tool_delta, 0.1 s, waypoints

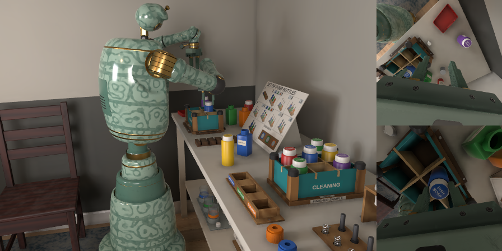R 102 384 1840, 1 100 0, 98 -1 -22, 41. L 32 205 2074, 0 100 0, 64 0 77, 44. Base. Camera 1325, -1 27 96, 100 4 0

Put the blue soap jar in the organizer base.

R500500507500500500494 L500500500499500500500 B500500500
